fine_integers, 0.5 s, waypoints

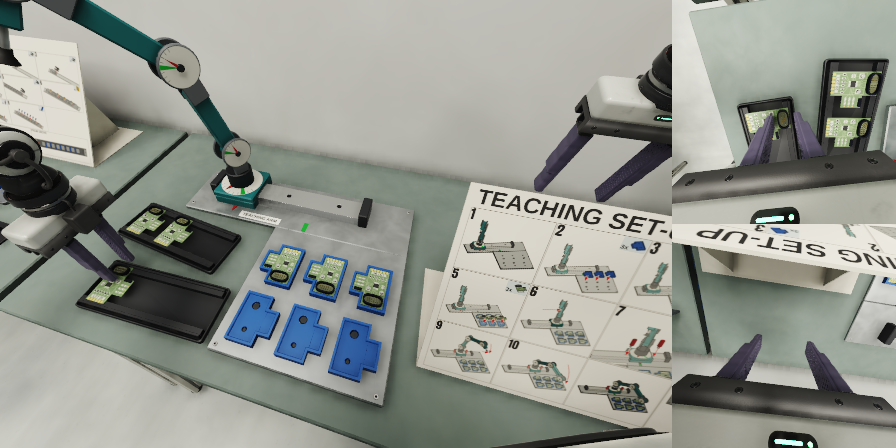R 443 -423 200, 18 -8 -98, 40 92 0, 78. L 504 368 36, 0 0 -100, 92 -38 0, 36. Base. Head -7 49. Camera 148 -10 504, 65 -8 -75, -13 -99 0
44286,-42294,19952,5976,28815,-656,7754,50367,36759,3595,-26117,-17437,77,3551,0,0,0,-1264,8516

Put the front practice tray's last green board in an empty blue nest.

44275,-42327,19933,5977,28813,-653,7754,50368,36766,3283,-26047,-17556,61,0,2,0,0,-1281,8504
